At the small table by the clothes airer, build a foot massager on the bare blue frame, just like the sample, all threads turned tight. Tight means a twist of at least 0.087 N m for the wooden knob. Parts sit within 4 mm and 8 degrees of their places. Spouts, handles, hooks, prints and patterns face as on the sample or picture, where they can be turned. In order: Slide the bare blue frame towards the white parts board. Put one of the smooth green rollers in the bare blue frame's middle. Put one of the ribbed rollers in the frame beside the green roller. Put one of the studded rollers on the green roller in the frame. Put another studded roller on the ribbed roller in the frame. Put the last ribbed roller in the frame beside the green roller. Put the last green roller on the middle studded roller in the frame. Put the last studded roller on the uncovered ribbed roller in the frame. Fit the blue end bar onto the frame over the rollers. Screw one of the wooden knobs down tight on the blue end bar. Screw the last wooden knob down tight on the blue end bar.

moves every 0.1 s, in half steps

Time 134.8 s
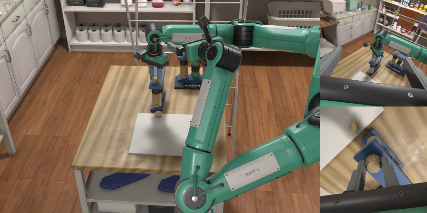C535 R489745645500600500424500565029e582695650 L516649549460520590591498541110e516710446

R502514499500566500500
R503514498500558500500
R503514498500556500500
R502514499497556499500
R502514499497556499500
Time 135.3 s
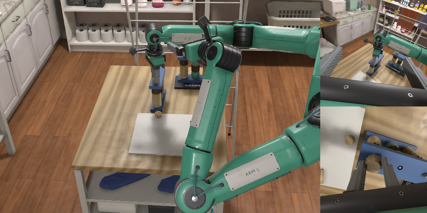C535 R489745645500600500464500593029e582696650 L516649549460520590591497541110e516710446

R503514498500556500500
R503514498500556500500
R502514499499548498500
R502512499499534498500
R503498501500490500500
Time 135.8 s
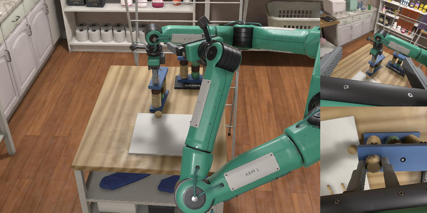C535 R489745645500600500505500600029e581697649 L516649549460520590591497541110e516710446

hold
hold
hold
hold
R503502501
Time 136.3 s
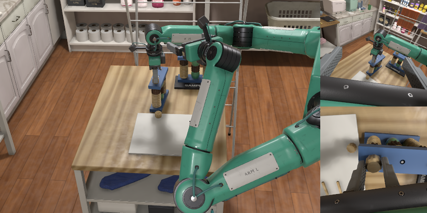C535 R489745645500600500497500600029e582697650 L516649549460520590591497541110e516710446

R503506501500508500500
R503512501500514500500
R503514501500516500500
R503516501500516500500
R504518502500518500500
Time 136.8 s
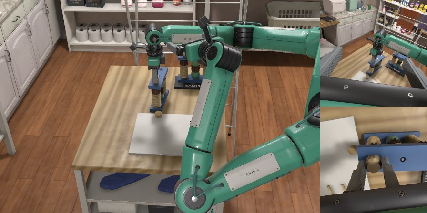C535 R489745645500600500508500600029e582697649 L516649549460520590591498541110e516710446

R504518502500516500500
hold
hold
hold
R503498501
R504498502500502500520
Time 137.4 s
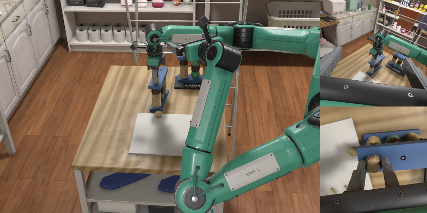C535 R488745645500600500513500599028e582697649 L516649549460520590591497541110e516710446

R503498501500502500500
R506496499
R505494497
R503492498
R502470499
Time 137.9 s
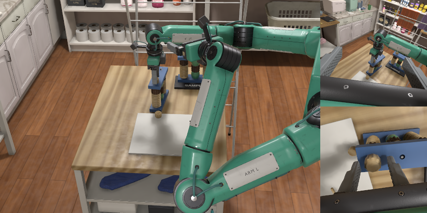C535 R489744645500600500514500599048e582697650 L516649549460520590591497541110e516710446

R502446499500504500500
R503430493500520500500
R505426485500540500503
R506436475500558500500
R506452471500572500500
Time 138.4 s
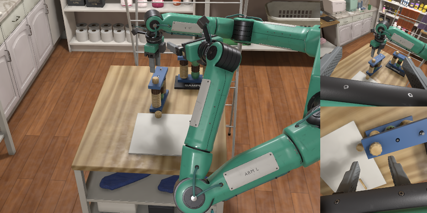C535 R489728643500600501541500591051e581690650 L516649549460520590591497541110e516710446

R504470472499578498500
R505486474499580498500
R507512472500580500500
R507538472500580500500
R506564471500578500500e498554482
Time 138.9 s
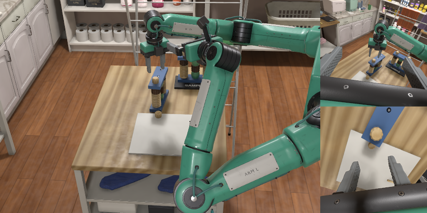C535 R490728635500600500592500538051e580693648 L516649549460520590591497541110e516710446

R507586472500574500500e500562481
R505598474500572500500
R505598478500566500500
R506592482500550500500
R504582488500534500500
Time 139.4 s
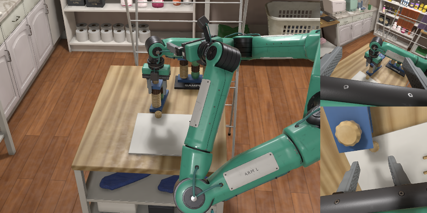C535 R490753629501600500597499477051e582709644 L516649549460520590591497541110e516710446

R503560493500520500500
R502540496
R502518499
hold
hold
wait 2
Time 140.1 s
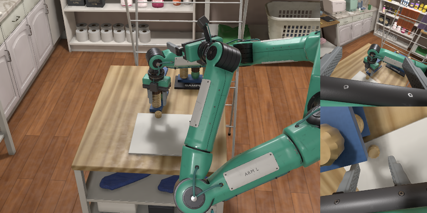C535 R490763628501600500595499469051e582714642 L516649549460520590591497541110e516710446

R504518500
R504538500501498502500
R503548501
R503546501
R504540500
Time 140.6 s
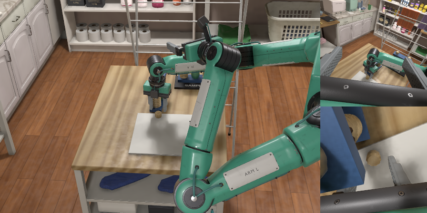C535 R490773628500600500595500470051e583717641 L516649549460520590591497541110e516710446

R502530499
R502520499
R502512499
hold
hold
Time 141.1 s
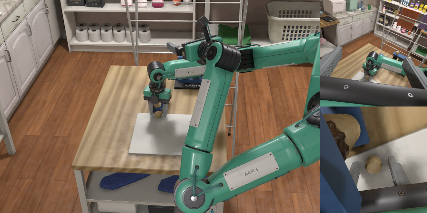C535 R490779628500600500595500470051e583719639 L516649549460520590591497541110e516710446

R504498500498500501466
hold
R503498501
hold
hold
hold
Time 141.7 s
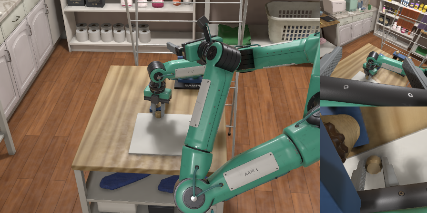C535 R490779628500600500595500470028e583719640 L516649549460520590591497541110e516710446

R502466499
R502434499
R503408501500498500500
R504396502500496500500
R504390502500492500500
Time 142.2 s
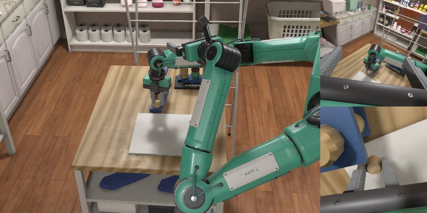C535 R490761628499600500596501471028e583713644 L516649549460520590591497541110e516710446

R503390505500482500500
R503402512500460500500e485454507
R503418520500440500500
R505442523500428500500
R504464526500420500500
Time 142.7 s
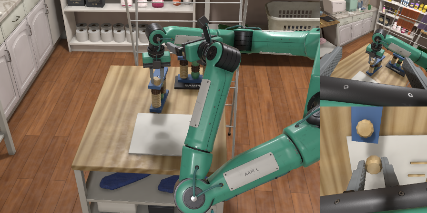C535 R491737632499600500599501514028e581701648 L516649549460520590591497541110e516710446

R504474526500418500500
R504474526500418500500
R506474525500416500500
R506472525501416502500
R504474526501418502500
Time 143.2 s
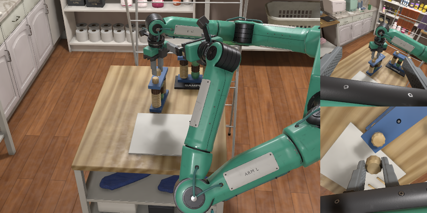C535 R491731639500600500560500580028e582693651 L516649549460520590591497541110e516710446

R503474524500418500500
R503474524500418500500
R504474526500418500500
R506480525500416500500
R506484525500416500500
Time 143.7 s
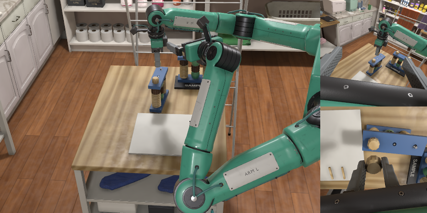C535 R491724646500600500486500599028e583687653 L516649549460520590591497541110e516710446

R503490524498416501500
R503498524501418502500
R504504526501418502500
R506508525500416500500e498506497
R506510525500416500500e498506497
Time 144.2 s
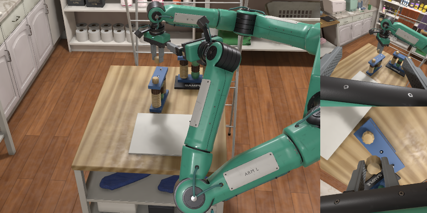C535 R492725653500600500420500560028e584685655 L516649549460520590591497541110e516710446

R503512524500418500500
R504510526500418500500
R505512523500416500500
R506512525501416502500
R506512525501416502500
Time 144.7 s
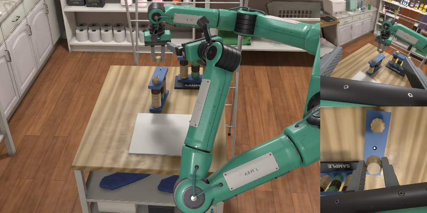C535 R492728659500600500400500493028e585685656 L516649549460520590591497541110e516710446

R504512526500416500500
R503510524500418500500
R504510521500422500500
R505510520500430500500
R504506514500446500500
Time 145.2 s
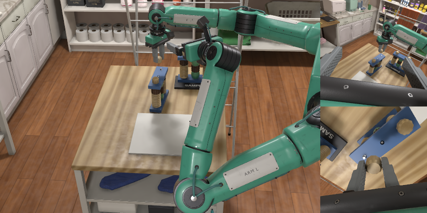C535 R493732666500600500437500422028e585684656 L516649549460520590591497541110e516710446

R504504510501464502500
R502500503501482502500
hold
R503498498
hold
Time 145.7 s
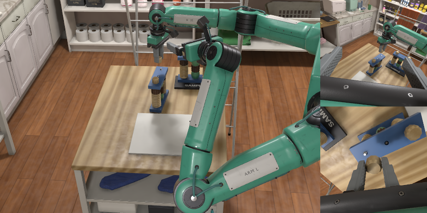C535 R493733668500600500451500413028e586684656 L516649549460520590591497541110e516710446

R506500501
R510512513
R515528524499500498500
R514536522
R510534513
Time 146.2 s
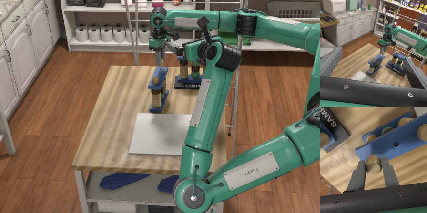C535 R494738672501600499451500413028e587687657 L516649549460520590591497541110e516710446

R508528505
R504522500
R501514497
R501508497
R503504498
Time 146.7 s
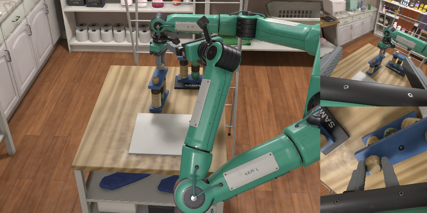C535 R495745672501600500451500413028e587689657 L516649549460520590591497541110e516710446

hold
hold
hold
R502498499500506500500
R502500499500538500500
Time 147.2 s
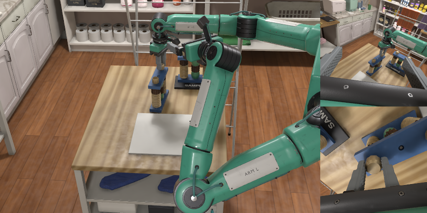C535 R495745672500600500446500416028e587690657 L516649549460520590591497541110e516710446

R503502498500572500500
R503502498500588500500
R502504499499592498500
R502504499499592498500
R504502500500592500500
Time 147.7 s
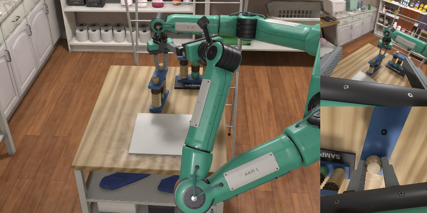C535 R495745672500600500401500483028e587690656 L516649549460520590591497541110e516710446

R504502500500592500500
R504502500499592498500
R504502500499592498500
R504502500500592500500
R504502500500594500500
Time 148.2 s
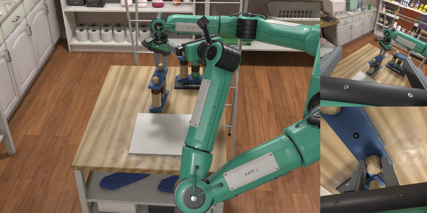C535 R495745672500600500423500564028e587691657 L516649549460520590591497541110e516710446

R504502500499592498500
R503502498499592498500
R503502498498592501500
R503502498498592501500
R504500500499592498500
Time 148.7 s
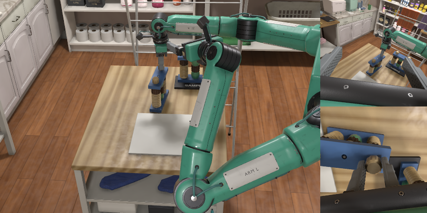C535 R495745673500600500500500600028e587692657 L516649549460520590591497541110e516710446

R505500497499592498500
R505502497498592501500
R503500498498590501500
R503500498500592500500
R503502498500592500500
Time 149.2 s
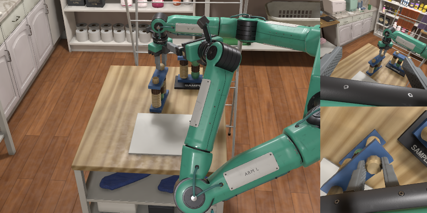C535 R495745673500600501576500565028e587693656 L516649549460520590591497541110e516710446

R503502498498590501500
R503500498498592501500
R503500498500592500500
R502500496500590500500
R502500496500592500500
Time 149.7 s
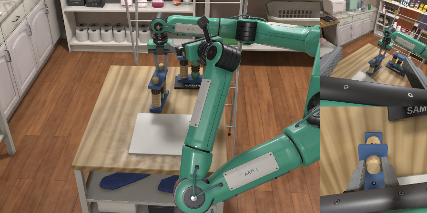C535 R495745673500600501600500493028e587694656 L516649549460520590591497541110e516710446

R502500496500592500500
R502500496500592500500
R502500496500592500500
R503500498500592500500
R503502498500590500500
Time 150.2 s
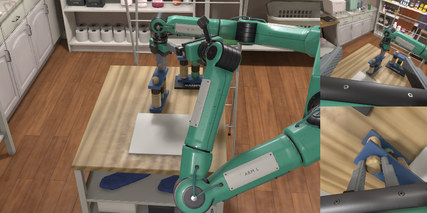C535 R495745673501600500552500414028e587695655 L516649549460520590591497541110e516710446

R501502497500590500500
R501502497500592500500
R502502499500568500500
R502502499500530500500
hold
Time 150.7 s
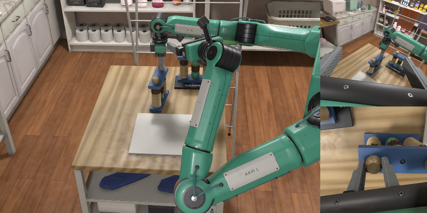C535 R495745672501600500497500400028e586696655 L516649549460520590591497541110e516710446

hold
R502498499500500500511
hold
hold
hold
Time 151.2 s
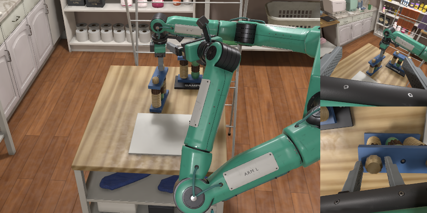C535 R495745673501600500497500400039e586696655 L516649549460520590591497541110e516710446

R504496500500494500500
R503498498501458502500
R502500496501416502500
R503500498500396500500
R503498501500392500500
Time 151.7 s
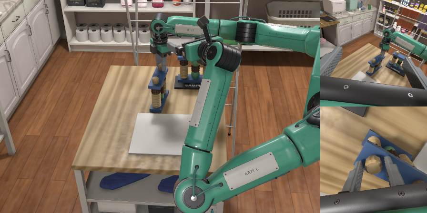C535 R495745673500600500556500417039e587695655 L516649549460520590591497541110e516710446

R502496499500392500500
R503496498500392500500
R503498498501390502500
R503498498501392502500
R503496501500392500500
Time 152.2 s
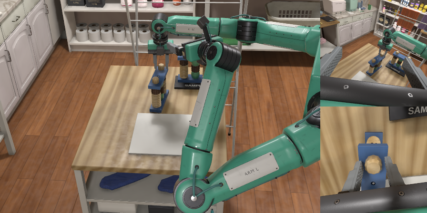C535 R495745672500600501600500505039e588694657 L516649549460520590591497541110e516710446

R502496499500392500500
R502498496500390500500
R503498498500390500500
R503498501500392500500
R503498501500392500500
